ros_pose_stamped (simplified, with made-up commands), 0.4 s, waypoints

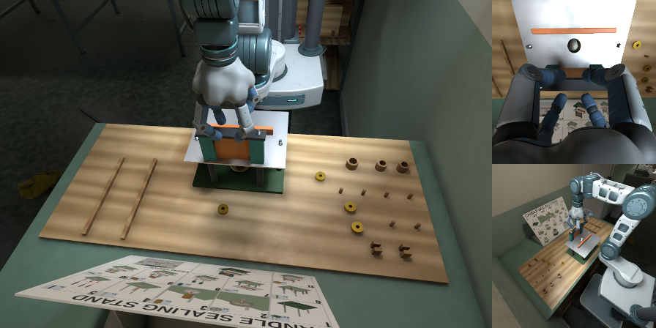R 500 -57 1079, 0 0 -100, 76 65 0, 44, tips 0 -32 157, 32 0 158, 0 32 157, -32 0 158. Base. Camera 927 31 1500, -61 -9 -78, -7 100 -6
pose: {position: {x: 0.4997, y: -0.0568, z: 1.0795}, orientation: {x: 0.416, y: 0.909, z: -0.001, w: 0.000}}
gripper: {position: 0.0442}
thumb: {thumb_x: 0.0000, thumb_y: -0.0317, thumb_z: 0.1573}
index: {index_x: 0.0318, index_y: 0.0000, index_z: 0.1576}
middle: {middle_x: 0.0000, middle_y: 0.0316, middle_z: 0.1572}
ring: {ring_x: -0.0316, ring_y: 0.0000, ring_z: 0.1575}
base: {forward: 0.0000, left: 0.0000, turn_left: 0.000}

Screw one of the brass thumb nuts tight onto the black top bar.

pose: {position: {x: 0.5194, y: -0.0636, z: 1.1087}, orientation: {x: 0.578, y: 0.816, z: -0.001, w: 0.002}}
gripper: {position: 0.0453}
thumb: {thumb_x: 0.0000, thumb_y: -0.0319, thumb_z: 0.1572}
index: {index_x: 0.0317, index_y: 0.0000, index_z: 0.1577}
middle: {middle_x: 0.0000, middle_y: 0.0321, middle_z: 0.1574}
ring: {ring_x: -0.0322, ring_y: 0.0000, ring_z: 0.1572}
